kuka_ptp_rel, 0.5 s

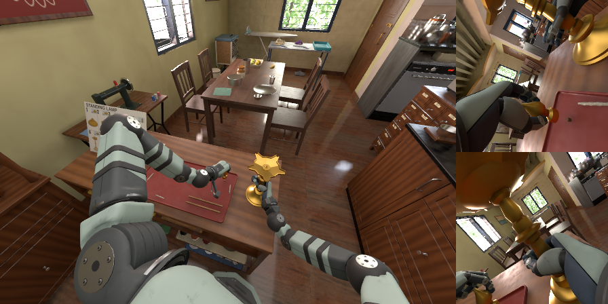R joints 62 5 54 72 -52 25 -19, 524 161 955, 17 98 -2, 98 -17 2, 0, tips 12 40 102, 17 43 106, 4 37 103, -10 38 102. L joints 116 55 9 122 -27 46 -92, 492 302 934, 38 17 -91, -91 26 -34, 23, tips 13 -18 105, 20 -54 106, 6 -53 106, -8 -34 50. Torso joints 814. Base. Head 33 46. Camera 123 46 1548, 58 37 -72, 54 -84 0

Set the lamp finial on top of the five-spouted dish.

L: PTP_REL {A1 2.48, A2 0.30, A3 -0.68, A4 0.91, A5 2.03, A6 -0.18, A7 1.17}
L: GRIP(8.8)
L: SET_thumb({thumb_x 0.9, thumb_y -0.6, thumb_z 0.0})
L: SET_ring({ring_x 0.0, ring_y -0.5, ring_z -1.5})
